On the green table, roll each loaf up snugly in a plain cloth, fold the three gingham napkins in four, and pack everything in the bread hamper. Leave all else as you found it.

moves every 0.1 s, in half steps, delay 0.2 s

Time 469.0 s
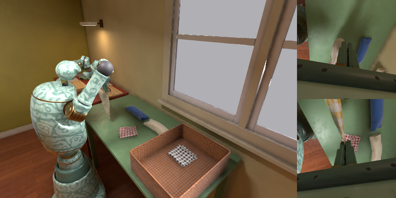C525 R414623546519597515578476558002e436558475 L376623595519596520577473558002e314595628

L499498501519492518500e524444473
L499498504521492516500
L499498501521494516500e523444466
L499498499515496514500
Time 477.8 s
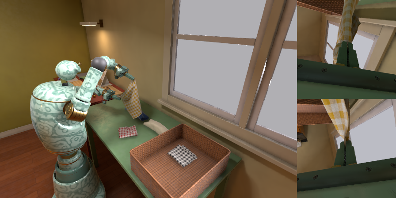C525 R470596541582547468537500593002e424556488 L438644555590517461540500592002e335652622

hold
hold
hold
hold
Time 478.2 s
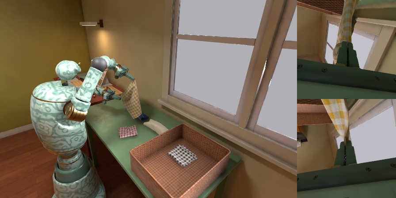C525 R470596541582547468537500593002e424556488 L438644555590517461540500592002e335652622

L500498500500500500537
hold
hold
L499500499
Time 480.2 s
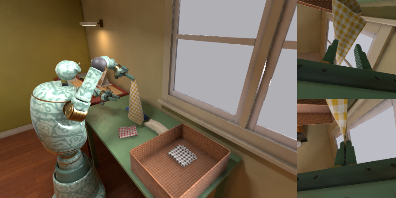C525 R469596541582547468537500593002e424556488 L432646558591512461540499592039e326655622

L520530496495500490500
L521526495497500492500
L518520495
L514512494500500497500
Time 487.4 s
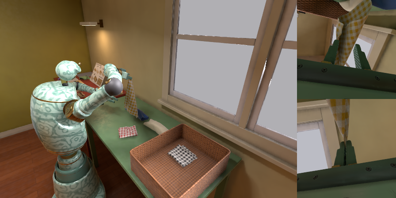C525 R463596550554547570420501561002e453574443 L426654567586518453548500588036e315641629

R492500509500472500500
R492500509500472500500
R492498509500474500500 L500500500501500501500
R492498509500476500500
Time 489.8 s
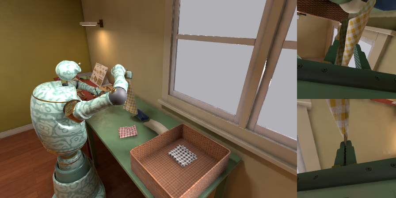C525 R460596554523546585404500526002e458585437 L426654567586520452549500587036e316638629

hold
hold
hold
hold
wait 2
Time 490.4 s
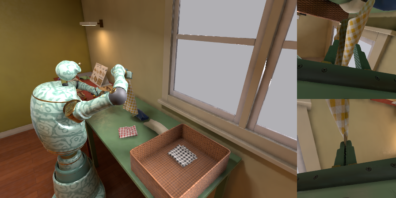C525 R460596554523546585404500526002e458585437 L426654567586520452549500587036e316638629

hold
hold
hold
hold
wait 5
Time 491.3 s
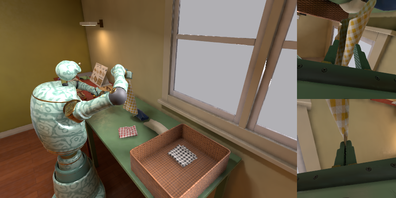C525 R460596554523546585404500526002e458585437 L426654567586520452549500587036e316638629

hold
hold
L507502487501498501500
L513506477501494501500
L518510465500488500500
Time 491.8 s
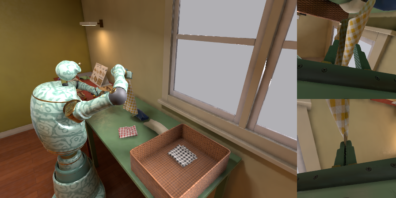C525 R460596554523546585404500526002e458585437 L426654567586520452549500587036e316638629

L522510461500484500500
L524508459500484500500
L524508459500484500497
L524510459500484500500
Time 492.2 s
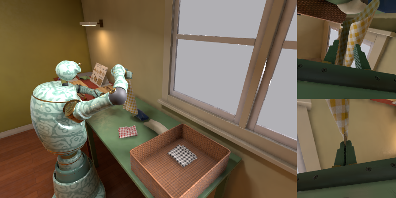C525 R460596554523546585404500526002e458585437 L430656561589521459542500591036e322650625

L522510461500484500500
L517508470501488501500
L512504478501492501500e527522476
L505502488500496500500e514510488
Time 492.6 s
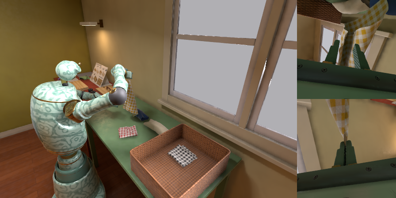C525 R460596554523546585404500526002e458585437 L435658552593521470531501595033e332664616

Le503502497
hold
hold
L507500498501500499500
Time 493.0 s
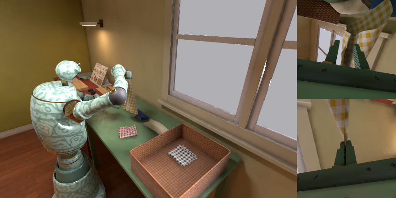C525 R460596554523546585404500526002e458585437 L437659549594522474527500596033e335667613

L517502496
L527506495
L532506494
L532506494
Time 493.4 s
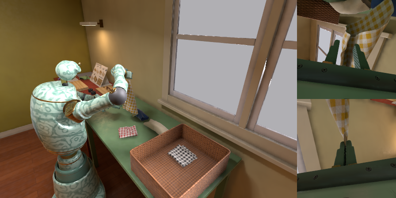C525 R460596554523546585404500526002e458585437 L439660549594521474527500596033e337667612

L529506494
L524506498
L518502498
hold
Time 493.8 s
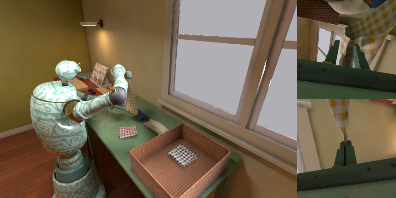C525 R460596554523546585404500526002e458585437 L446661548594521474527500596033e342668610

L501500499
hold
hold
L499498499500498497489
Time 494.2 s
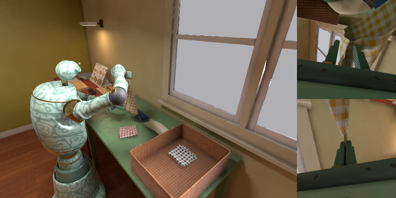C525 R460596554523546585404500526002e458585437 L448662547594521474527500596033e344668609

hold
L499498499500500500500
hold
hold
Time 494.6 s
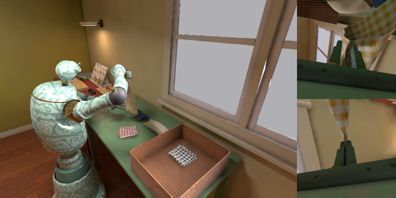C525 R460596554523546585404500526002e458585437 L448661547595520474526500597022e344669608

hold
L499500501500500500489
hold
hold
hold
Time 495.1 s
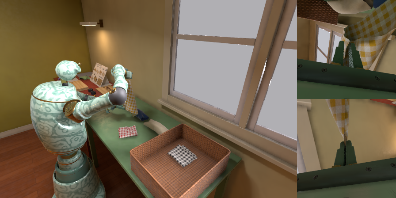C525 R460596554523546585404500526002e458585437 L448662548594521474526500596011e344669609

L499498499500500500489
hold
hold
hold
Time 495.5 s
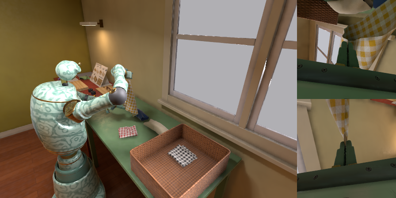C525 R460596554523546585404500526002e458585437 L448661548594521474526500596002e344668609

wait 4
R496500499496508502500 L492494506502502504500
R494500497494516503500 L484488515503504508500
R489498498493524505500 L476484524508504512500
R487498496492528506500 L470480527509506514500
R487498496492532506500 L469478528509506517500e488432549
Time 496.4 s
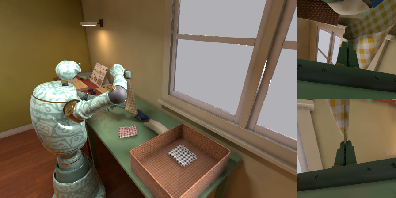C525 R459596554528549583405499532002e457582439 L447660549593524473528499596002e343665611

R487498496492532506500 L467480530509506517500e486428544
R486498495492532509500 L469480528509506517500
R486500495492532509500 L469478528508506515500
R486500495492532506500 L467478527506506517500
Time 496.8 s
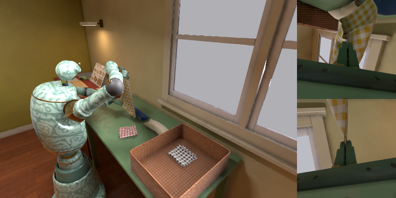C525 R457596553543555572415497552002e453574445 L440656555589536471532496595002e341652621

R484500496492532506500 L467478527508508518500
R484498496490532507500 L469478525509508517500
R484500496490532507500 L469480525509506517500
R484502496492530506500 L469480525509506517500
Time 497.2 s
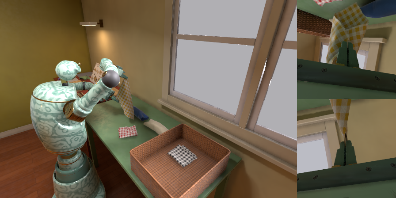C525 R454596553554562557430496571002e447565453 L433652561582548470537495593002e336639627

R481500497492530506500 L467478524508508515500
R483500495493532507500 L467478524508508515500
R483500495493530507500 L467480524508506515500
R481502497499526513500 L467480524511506515500
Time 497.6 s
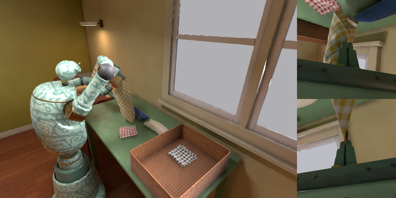C525 R450597552562568539448498586002e439558462 L426648567574559470542493590002e331628630

R481502497505524518500 L467478524512508514500
R481504497509522522500 L467476524513508512500
R481504497512520522500 L466476523513508512500
R479506497514520523500 L466478523513508512500
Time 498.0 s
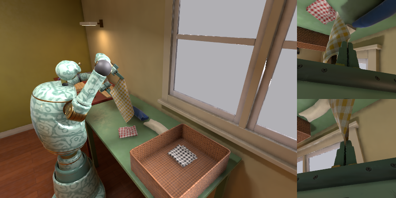C525 R446597551561575525467495594002e434556469 L419643572566569471548491587002e326620631

R477506495514520523500 L464478524513508512500
R479508497514520523500 L464476524513508512500
R477508498514520523500 L463476523513508512500
R476508497514520523500 L464478521513508512500
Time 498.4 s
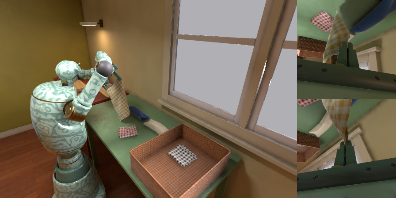C525 R442599551551582524484482597002e437557469 L411638578558577475554487583002e321614631

R474510495514518523500 L464478521513508512500
R476512497512518522500 L464478521513508512500
R474512498512520522500 L464478521513508512500
R473512497514520523500 L465480520513508512500
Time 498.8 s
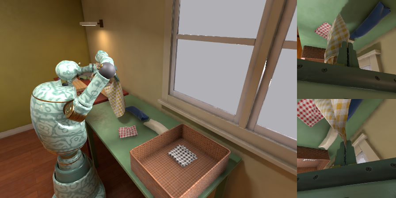C525 R437601550540588526503471596002e440560469 L403633583550584479560484579002e317609631

R474514495514520523500 L467482518515508514500
R474514495514520523500 L468484517515508514500
R474514495512520522500 L467486516513508512500
R473516497508524518500 L467488516515508511500
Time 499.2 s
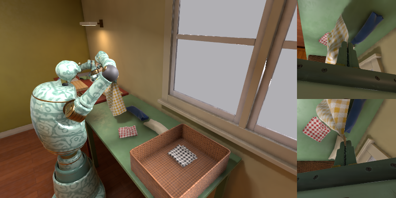C525 R431604550528591530522464590002e444564468 L396629588541590486566482573002e314604630

R471520496502528513500 L468488514516506509500
R471526496498530509500 L468488511517504508500
R470532494495530509500 L468488511519504509500
R471536493495530509500 L468490511519504509500
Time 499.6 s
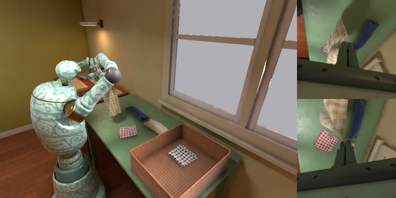C525 R426607549521593530543463582002e447566469 L389627591533594494571480567002e312601629

R470540491495530509500 L468492508519504509500
R469542493495532512500 L469492507517504508500
R469542493496530510500 L471492506516504509500
R476534494496524507500 L476494505513502507500
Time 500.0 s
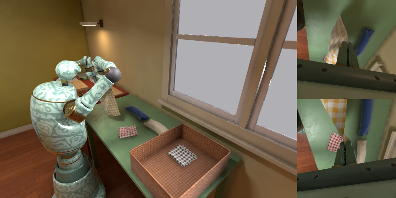C525 R420616548521595522563469571002e446567474 L382625594527596507574475562002e310597628

R483522495496516504500 L485496502509502505500
R491510498497508503500 L492498500506502503500
hold
hold
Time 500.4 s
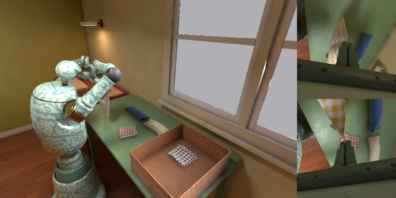C525 R414623547519597515577476559002e446569480 L377623595523596515577473558002e309594627

hold
hold
hold
L501502499
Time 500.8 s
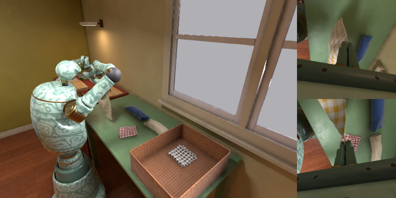C525 R414623547519597514577476559002e446569480 L377623595522596516577472557002e309594627

hold
R499500499
L499498499
hold
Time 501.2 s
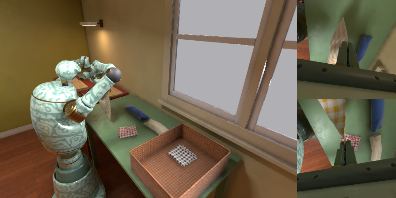C525 R414623547519597514577476559002e446569480 L377624595522596516577472557002e309594627

hold
hold
hold
hold
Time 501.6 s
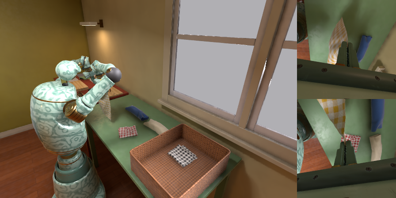C525 R414623546519597514577476559002e446569480 L377624595522596516577472557002e309594627

hold
hold
hold
hold
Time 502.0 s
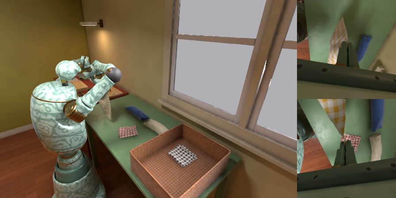C525 R414623546519597514577476559002e446569480 L377624595522596516577472557002e309594627

hold
hold
hold
hold
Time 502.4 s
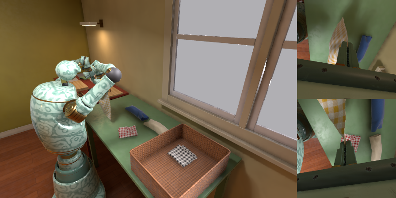C525 R414623547519597514577476559002e446569480 L377624595522596516577472557002e309594627

hold
hold
hold
hold
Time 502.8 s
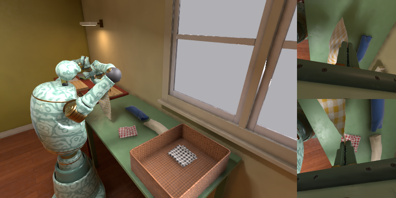C525 R414623547519597514577476559002e446569480 L377624595522596516577472557002e309594627

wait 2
R504508498501502499500 L500508503
R507516498503502497500 L502516507
R508526500503502497500 L503524508
R511528500503502497500e508508497 L503526508
R511524500503500497500e507506495 L502522510
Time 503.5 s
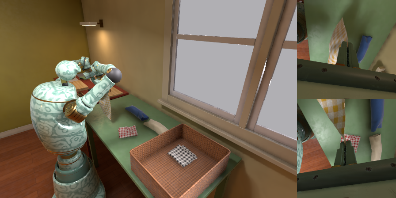C525 R415625546520597515578475558002e446570480 L377626596522596516577472557002e309595627

R507516498 L502516507
R501508499
hold
hold
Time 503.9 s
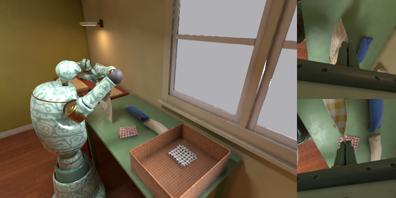C525 R417631546522596517577472557002e448572479 L378631598522596516577472557002e308599628

hold
hold
hold
hold
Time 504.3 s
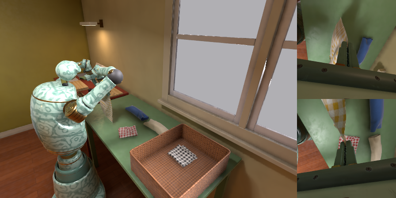C525 R417631547522596517577472557002e448572480 L378631598522596516577472557002e308599628

hold
hold
hold
hold
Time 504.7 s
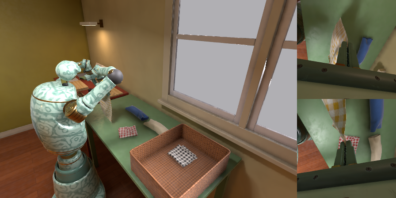C525 R417631547522596517577472557002e448572480 L378631598522596516577472557002e308599628

hold
hold
R509510502 L506512505
R516520506 L512522514501500501500
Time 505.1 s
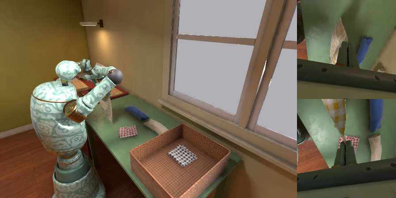C525 R417631547522596517577472557002e448572480 L378631598522596516577472557002e308599628

R523528513 L521530519500500503500
R528534517499500501500 L526534522
R531536520497500503500 L529536521499500501500
R532534521497500503500 L531534523497500503500
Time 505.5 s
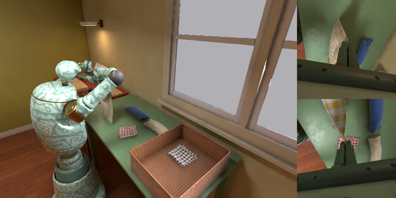C525 R420635548522596517577473557002e450574480 L380635600521596516577473557002e310601629

R532532524497500503500 L532534524497500503500
R532534524497500503500 L532534524499500504500
R531534523497500503500 L529534524499500504500
R531536523499500504500 L531534523497500503500
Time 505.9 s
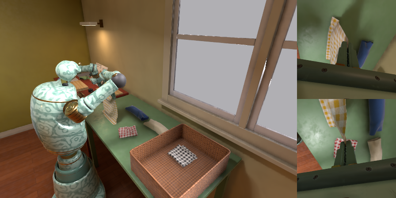C525 R427642553519597514578476558002e452579483 L387643605519597514578476558002e314606630

R529536521 L529534521
R529534521497500503500 L529534521499500501500
R529534521497500503500 L529534521497500503500
R532536521497502503500 L529536524497500503500
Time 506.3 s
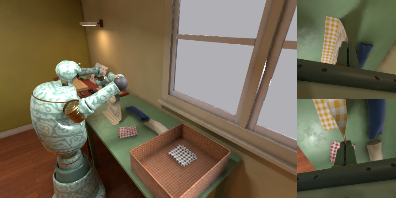C525 R434650558517598513579479558002e454585486 L394651610516598512578480559002e319610631

R531536523497500503500 L531536523497500503500
R529534521497500503500 L529534521499500504500
R529534521500500503500 L529534521
R531534523500500503500 L531534523499500501500
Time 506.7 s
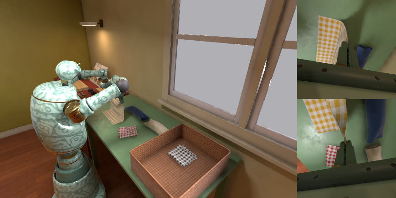C525 R441658564514599510579483559002e455591490 L401659616513599510579483559002e325615631

R531536523497500503500 L531534523497500503500
R531536523497500503500 L529534524497502503500
R529534521497500503500 L528536523497502503500
R529532519 L528534520499500501500
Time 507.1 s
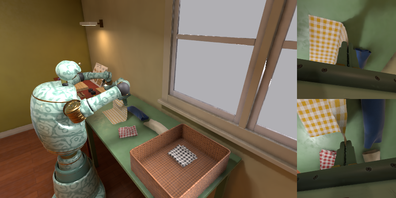C525 R448666569511599508580486559002e455598495 L408666621511599509579486560002e331619631

R523526516499500501500 L523526516499500501500
R515518511 L515516511
R506508505 L507506504500500500500
hold
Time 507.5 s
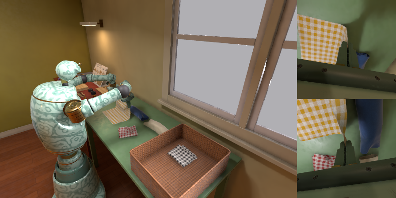C525 R454673573509599506580489559002e454604499 L414674625508599506580489559002e337624629

R499498499
hold
hold
hold
